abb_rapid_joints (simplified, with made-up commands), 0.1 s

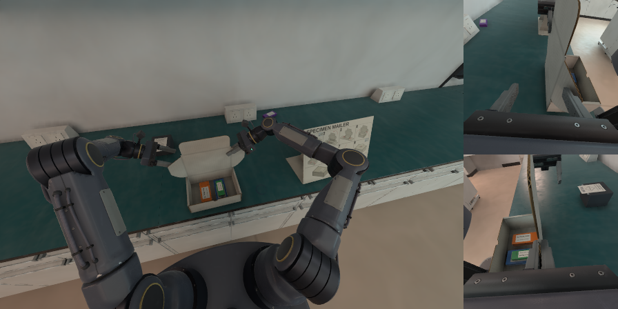R joints 45 67 72 82 -27 64 -72, 537 -100 197, -4 84 -55, 100 2 -3, 3. L joints 1 50 -25 72 56 86 -127, 563 162 191, -1 -86 -50, -100 0 3, 80. Torso joints 579. Base. Camera 51 -16 741, 65 -13 -75, -20 -98 0
T_ROB_R: MoveAbsJ [45.0,66.6,72.4,81.7,-27.0,64.1,-72.3], v10, fine, tool0;
T_ROB_R: g_MoveTo 2.7;
T_ROB_L: MoveAbsJ [1.1,49.8,-25.2,71.8,55.6,85.8,-126.5], v10, fine, tool0;
T_ROB_L: g_MoveTo 79.8;
Set_torso [579.1];
Set_base [0.0,0.0,0.0];

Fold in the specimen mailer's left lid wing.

T_ROB_R: MoveAbsJ [45.1,66.2,72.4,82.3,-27.0,63.1,-71.5], v30, fine, tool0;
T_ROB_R: g_MoveTo 0.0;
T_ROB_L: MoveAbsJ [-1.2,48.1,-26.3,76.4,56.4,84.2,-128.0], v200, fine, tool0;
T_ROB_L: g_MoveTo 80.2;
Set_base [0.1,0.0,0.0];
